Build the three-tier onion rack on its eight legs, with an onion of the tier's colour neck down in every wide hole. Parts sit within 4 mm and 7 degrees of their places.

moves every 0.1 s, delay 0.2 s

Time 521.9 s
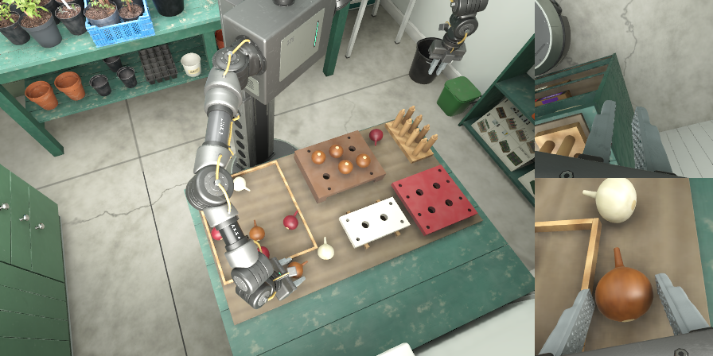C562 R521758308558571540557500418061e461678340 L661727492500600500599500486019e645639548

hold
hold
hold
hold
R500500500500500500493
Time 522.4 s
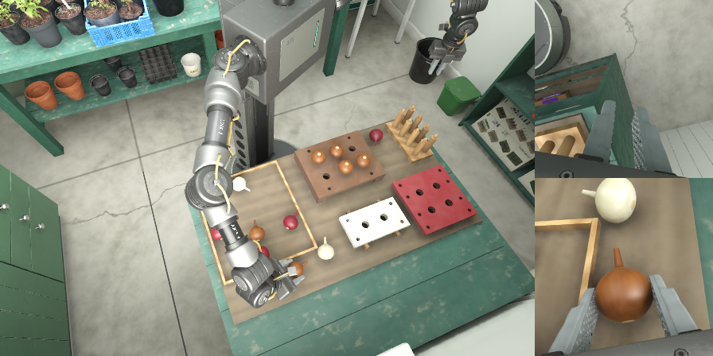C562 R521758308558571540557500418050e461678340 L661727492500600500599500486019e645639548

R500500500500500500504
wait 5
R500495501
R501490502501500500500
R502479504502501501500
R504471509503502503500
R507460515504503506500
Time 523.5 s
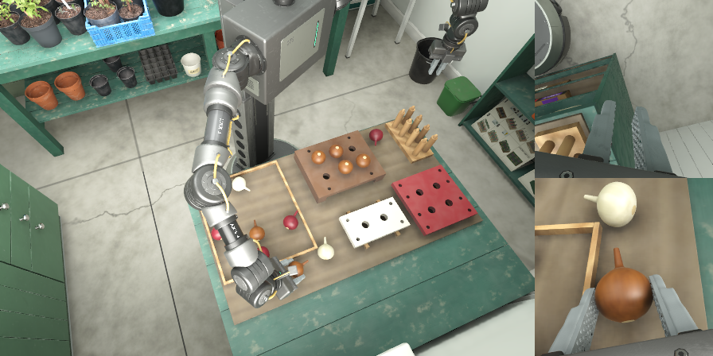C562 R521756308558571540556500417050e460677340 L661727492500600500599500486019e645639548

R511454522505504509500
R514451528507506512500
R516453532508507513500
R517460534509507514500
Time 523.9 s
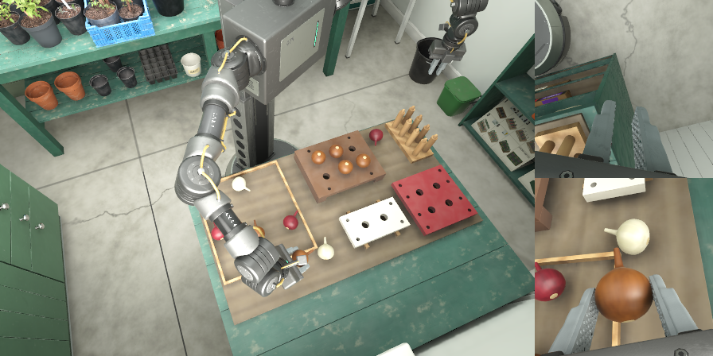C562 R524740314554574541552510415050e456669340 L661727492500600500599500486019e645639548

R517468534509508515500
R517480534508508515500
R517488534508508515500
R517495534507508515500
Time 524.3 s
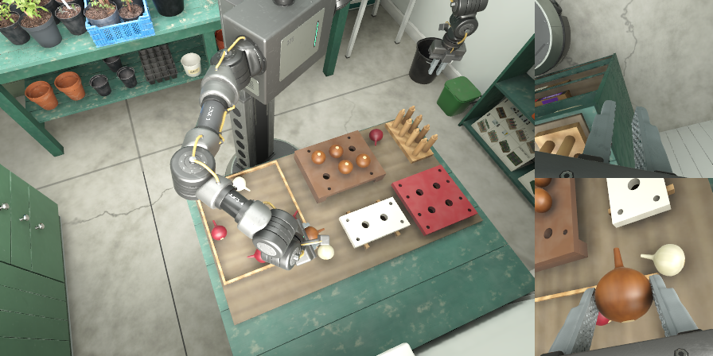C562 R530727326544578544540526412050e455661341 L661727492500600500599500486019e645639548

R517499534507509515500e517492499
R517501535507509515500e517490499
R516500534506509515500
R516500534505509515500
